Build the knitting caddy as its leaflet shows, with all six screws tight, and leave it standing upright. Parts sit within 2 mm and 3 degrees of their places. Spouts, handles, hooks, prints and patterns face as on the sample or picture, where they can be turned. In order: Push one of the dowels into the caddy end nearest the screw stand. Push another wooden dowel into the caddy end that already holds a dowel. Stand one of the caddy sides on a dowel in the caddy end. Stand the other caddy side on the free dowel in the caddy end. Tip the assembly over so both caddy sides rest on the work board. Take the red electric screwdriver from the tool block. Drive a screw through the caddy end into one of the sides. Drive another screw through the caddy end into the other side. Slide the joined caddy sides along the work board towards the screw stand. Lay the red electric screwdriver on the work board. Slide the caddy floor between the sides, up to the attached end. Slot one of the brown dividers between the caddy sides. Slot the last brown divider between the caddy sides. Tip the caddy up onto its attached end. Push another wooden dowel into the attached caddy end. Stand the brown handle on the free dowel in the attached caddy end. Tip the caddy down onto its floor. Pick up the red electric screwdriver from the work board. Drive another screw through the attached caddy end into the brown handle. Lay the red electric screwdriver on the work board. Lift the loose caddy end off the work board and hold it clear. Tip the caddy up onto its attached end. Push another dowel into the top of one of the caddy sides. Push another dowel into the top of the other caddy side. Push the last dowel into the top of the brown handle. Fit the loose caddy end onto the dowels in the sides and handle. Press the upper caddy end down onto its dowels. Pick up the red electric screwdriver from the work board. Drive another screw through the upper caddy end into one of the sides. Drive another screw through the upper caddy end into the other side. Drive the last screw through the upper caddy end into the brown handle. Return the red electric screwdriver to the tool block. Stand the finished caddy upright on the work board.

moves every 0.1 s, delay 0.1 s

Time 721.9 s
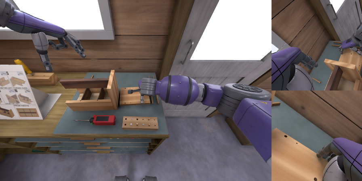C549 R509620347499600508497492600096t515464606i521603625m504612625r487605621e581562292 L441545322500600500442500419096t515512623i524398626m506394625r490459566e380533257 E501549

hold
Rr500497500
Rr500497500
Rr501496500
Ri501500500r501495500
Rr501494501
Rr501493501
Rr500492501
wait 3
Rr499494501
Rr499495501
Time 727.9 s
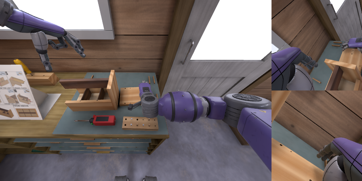C549 R510615343499590543497457590096t515464606i521603625m504605626r487598622e584568286 L441545322500600500442500419096t515512623i524398626m506394625r490459566e380533257 E501549

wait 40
R500501501498500500500t500504505i500511495m500512493r500519493
R500501504494499500500i501522487m500519487r501524489
R500501507489499499500t500499499i500524485m500520486r501525487
R500502509485499499500i500515489m500511491e497485509
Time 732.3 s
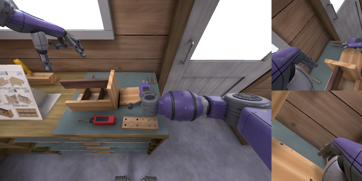C549 R510616344499593537496463593096t515467611i521617617m504619618r487617615e584566287 L441545322500600500442500419096t515512623i524398626m506394625r490459566e380533257 E501549

R499503510483499499500t500497496i500508493m500509493r500509493
R500502511482499499500r500506495
R499502509484499500500
R499501508487499500500i500501499
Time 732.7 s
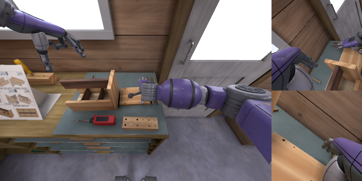C549 R510618347500599513495487599096t515464606i521629608m504630609r488630606e582560292 L441545322500600500442500419096t515512623i524398626m506394625r490459566e380533257 E501549

R500501505492499500500
R500500502
hold
hold
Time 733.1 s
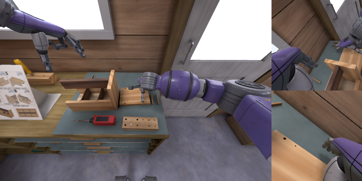C549 R509618348500600503493497600096t515464606i521630607m504631609r488631605e580559293 L441545322500600500442500419096t515512623i524398626m506394625r490459566e380533257 E501549

hold
hold
R500502500
R500504500
R500507500
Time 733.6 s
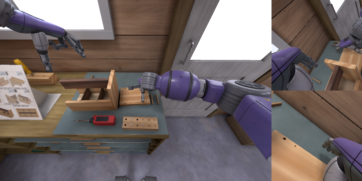C549 R509619348500600503494497600096t515464606i521630607m504631609r488631605e580560293 L441545322500600500442500419096t515512623i524398626m506394625r490459566e380533257 E501549

R500509500
R500510500
R500509500
R500507500
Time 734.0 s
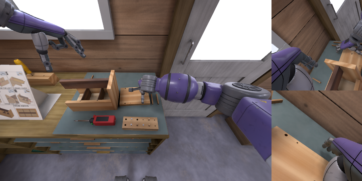C549 R509622348500600503494497600096t515463606i521630607m504631609r488631605e580562292 L441545322500600500442500419096t515512623i524398626m506394625r490459566e380533257 E501549

R500505500
Re499499502
R501504500
Rt500501501
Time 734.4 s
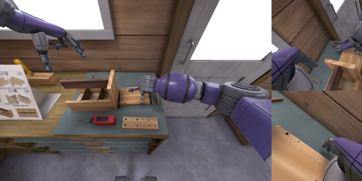C549 R509623348500600502494498600096t515463605i521630607m504631609r488631605e579561293 L441545322500600500442500419096t515512623i524398626m506394625r490459566e380533257 E501549

hold
hold
R500503499t498501501i503497503m500498503r497498503
Ri502497503r498498503
R501503500501500500500m500497503r499492505
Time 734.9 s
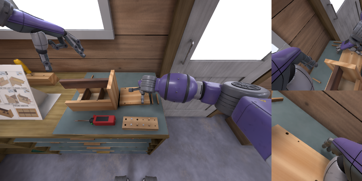C549 R509623348500600502494498600096t514463605i523628609m504629611r486629607e579561293 L441545322500600500442500419096t515512623i524398626m506394625r490459566e380533257 E501549

R501503500i500497503m500495504r500492505
Rm500495504r500492504
Ri500497502m500495503r500493504
Rt499501501i499497502m500494503r501493503
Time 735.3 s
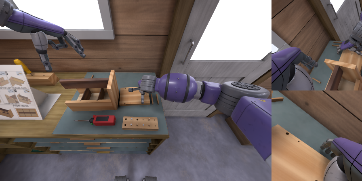C549 R509623348500600502494498600096t514463606i523625612m504624615r486620612e579561293 L441545322500600500442500419096t515512623i524398626m506394625r490459566e380533257 E501549

Ri499497502m500494503r501494503
Ri499497502m500495503r501494503
Ri500497503m500495503r500495503
Ri500497503m500494503r500495503
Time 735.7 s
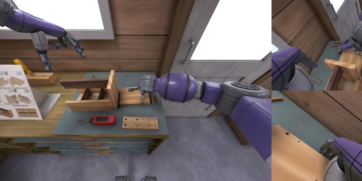C549 R509623348500600502494498600096t514463606i522621615m504617618r487612616e579561293 L441545322500600500442500419096t515512623i524398626m506394625r490459566e380533257 E501549

Ri500497502m500494502r500494503
Ri500494503m500494502r500494502
Ri500494503m500494502r500493502
Rm500495502r500494502
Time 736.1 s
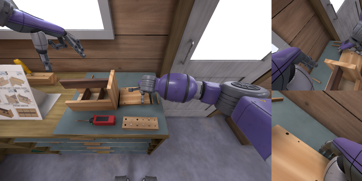C549 R509623348500600502494498600096t514463606i522615618m504610621r487606619e579561293 L441545322500600500442500419096t515512623i524398626m506394625r490459566e380533257 E501549

Ri500495502m500495502r501494502
Ri500495502m500495502
Ri500495502m500494502r501496501
Rt499502502i499496502m500494502r500497501
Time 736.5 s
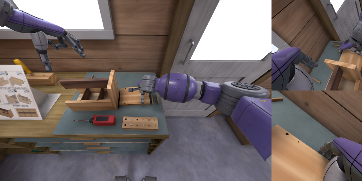C549 R509623349500600502494498600096t514463605i522609621m504604624r487603620e579561293 L441545322500600500442500419096t515512623i524398626m506394625r490459566e380533257 E501549

Ri499496502m500494502r500498501
Ri499496502m500494501
hold
hold
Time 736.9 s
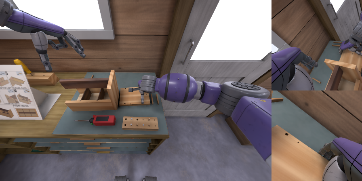C549 R509623349500600502494498600096t515462605i521605623m504602625r487603621e579561293 L441545322500600500442500419096t515512623i524398626m506394625r490459566e380533257 E501549

hold
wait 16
R501503499502500500500
R501503498504500500500i500493502
R501502498506500500500r500497501
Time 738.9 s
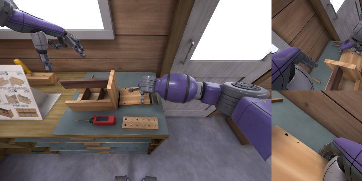C549 R509622348500600504494496600096t515462605i521603624m504602625r487602621e580561292 L441545322500600500442500419096t515512623i524398626m506394625r490459566e380533257 E501549

R501501497509500500500i500493502
R501499495511500500500i500492502r501497501
R501499495512500500500i500491502
R501498495513500500500
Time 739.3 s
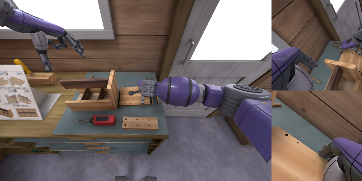C549 R509620348499599516494484599096t515462605i521601625m504601625r487601621e582563291 L441545322500600500442500419096t515512623i524398626m506394625r490459566e380533257 E501549

R501498494513500500500
R501499494513500501500
R501499494514500501500e505507493
R501499494513500500500
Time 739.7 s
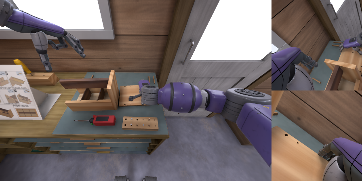C549 R509617347498595531494469595096t514462605i521601625m504601625r488601621e584565288 L441545322500600500442500419096t515512623i524398626m506394625r490459566e380533257 E501549

R501500494512500500500
R501502495509500500500
R501504497507500500500
R501505498
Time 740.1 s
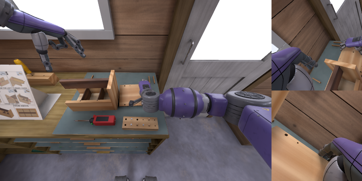C549 R509615346498591541494459591096t514462605i521601625m504601625r488601621e585566287 L441545322500600500442500419096t515512623i524398626m506394625r490459566e380533257 E501549

R501506498
hold
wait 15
R501506498504500500500
R501505497506500500500
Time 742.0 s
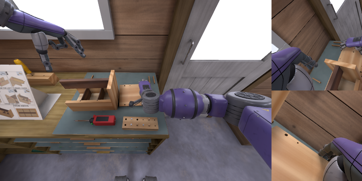C549 R509614345497591542494458591096t514462605i521601625m504601625r488601621e585566287 L441545322500600500442500419096t515512623i524398626m506394625r490459566e380533257 E501549

R501504495508500500500
R501503494510500500500
R501501493513500500500
R501501491514500500500
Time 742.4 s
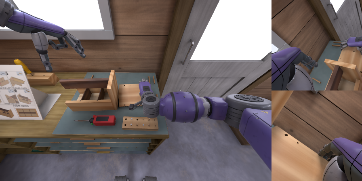C549 R509612344497586551495448586096t514462605i521601625m504601625r488601621e586569285 L441545322500600500442500419096t515512623i524398626m506394625r490459566e380533257 E501549

R501501491515500500500
R501502491514500500500e500510493
R502502490514500500500e499509494
R501502490515500500500
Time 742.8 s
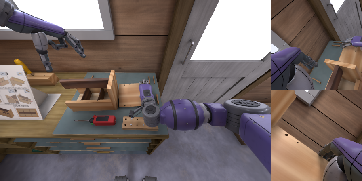C549 R509609341496575566495434575096t514463605i521601624m504601625r488601621e586572283 L441545322500600500442500419096t515512623i524398626m506394625r490459566e380533257 E501549

R501503490514500500500
R502504491514500500500
R502504492513500500500
R501505493511500500500
